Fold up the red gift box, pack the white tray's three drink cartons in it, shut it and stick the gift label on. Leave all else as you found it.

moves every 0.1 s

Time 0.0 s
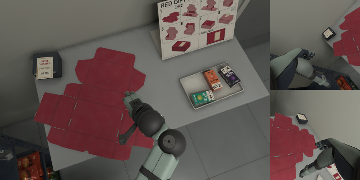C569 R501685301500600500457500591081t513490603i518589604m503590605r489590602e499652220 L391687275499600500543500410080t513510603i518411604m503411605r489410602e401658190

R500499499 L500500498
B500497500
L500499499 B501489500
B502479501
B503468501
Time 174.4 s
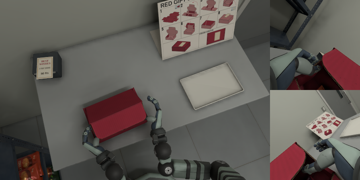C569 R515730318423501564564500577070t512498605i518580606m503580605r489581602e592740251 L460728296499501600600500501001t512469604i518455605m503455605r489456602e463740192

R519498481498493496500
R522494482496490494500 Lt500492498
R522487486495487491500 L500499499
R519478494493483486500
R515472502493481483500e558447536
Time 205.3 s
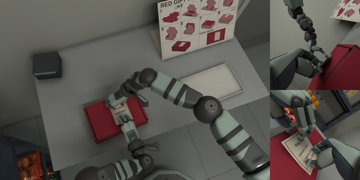C569 R487737322500600500405500468031t513517604i517560605m503561605r489562602e564673298 L493730304462569562523572434019t513479604i518447604m503447605r489448602e474661243

R501506498 L500499499t499513499r500491500
L500499497t500506500r500494500
L502499492t500498501m500498500
Rt499501500i501501500 L504499485t501494501
L505498482e510491502
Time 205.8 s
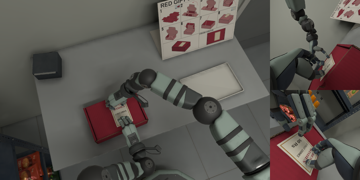C569 R487738322500600500405500468031t513517604i518561605m503560605r489562602e563673297 L495729300462569562523572434031t513484604i518441605m503440605r489440602e476659243

Rm500501500 L505498483e508493502
L503499489t500498500e504497501
Rt499501501m500501501 Le499501500
hold
Rt499501501i499500500
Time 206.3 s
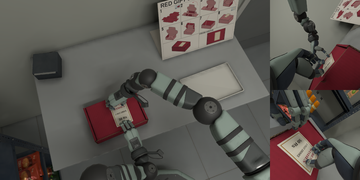C569 R487738322500600500405500468031t513517605i518561605m503561605r489562602e563673297 L496729296462569562523572434028t513481604i518441605m503440605r489440602e479657244

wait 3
Rt499501499 L500500499
R501500499m501501500
hold
hold
Rt500499500m500502500
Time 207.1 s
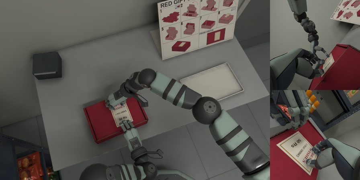C569 R487738323500600500405500467030t512518604i517561605m504561605r489562602e563673297 L496729296462569562524572434028t513481604i518441605m503440605r489440602e479657244

R501499497
Rt500497500i500502500m499504500r500502500 L498498497t500502500i500497500m500498500r500497500
R502501497 L489492489t500503500i500496500m500497500r500496500
R503501496m499501500 L479484480
R504495491t501498500 L469478476t500502500
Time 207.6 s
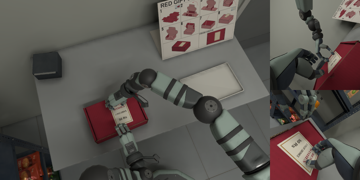C569 R487738322500600500405500467035t512516604i517563605m503564605r489564602e564673298 L491725290462569562523572434034t513484604i518437605m503437605r489436602e480650243

R505490485 L463476476
R507492479 L463476477500501501500
R508499477 L468479480
R507506484 L481487488
R503509493
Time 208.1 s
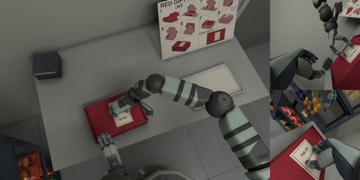C569 R491736314500600500405500468036t513515604i517563605m503564605r489564602e574676303 L477715279462569562522572434035t513484604i518437605m503437605r489436602e492631238

R500507498
R499501498
R502493493
R505488487t499501500
R507491480e512505503
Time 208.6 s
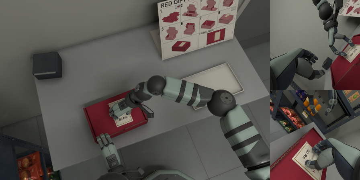C569 R492736311500600500405500468036t513515604i517563605m503563605r489564602e577676304 L476715279462569562523572434035t513484604i518437605m503437605r489436602e491631238

R508499477
R505507483
R501510493
R500508498
R502499500
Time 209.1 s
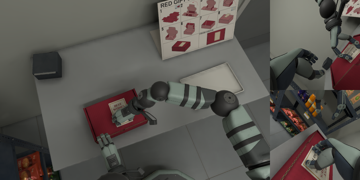C569 R494738305500600500405500468036t512515604i517563605m503563605r489564602e581680305 L476715279462569562523572434035t513484604i518437605m503437605r489436602e491631238

R508486501500501500500
R516473503500502500500
R528466506500504500500
R538464508500506500500e534489503
R544467507500508500500
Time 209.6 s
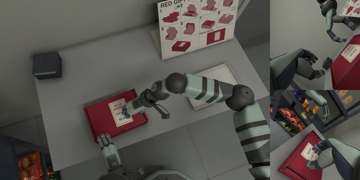C569 R507723310500600500403500475036t512515604i517563605m503563605r489564602e592674308 L477715279462569562523572434035t513484604i518437605m503437605r489436602e491631238

R547470504500509500500
R546472501500509500500
R540477499500509500500e539486493
R523487498e524487495
R507496498e506494498
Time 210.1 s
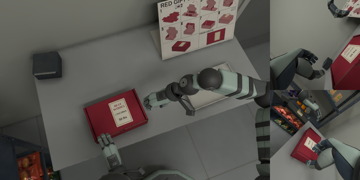C569 R526713313499600500401499488036t512515604i517563605m503563605r489564602e613668309 L477715279462569562522572434035t513484604i518437605m503437605r489436602e491631238

R499500499500500499500e498500501
hold
hold
hold
hold
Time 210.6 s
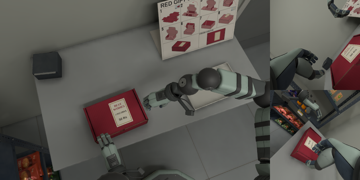C569 R525713313500600500401500488036t512515604i517563605m503563605r489564602e613668309 L477715279462569562523572434035t513484604i518437605m503437605r489436602e491631238

hold
hold
hold
hold
hold
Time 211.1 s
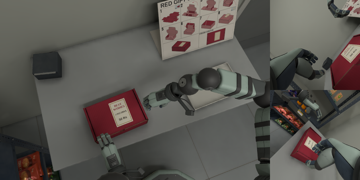C569 R525713313500600500401500488036t512515604i517563605m503563605r489564602e613668309 L477715279462569562523572434035t513484604i518437605m503437605r489436602e491631238

hold
hold
hold
hold
hold
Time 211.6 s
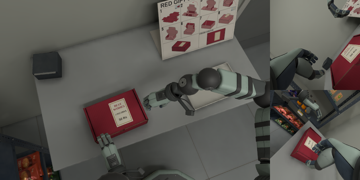C569 R525713313500600500401500488036t512515604i517563605m503563605r489564602e613668309 L477715279462569562523572434035t513484604i518437605m503437605r489436602e491631238

done
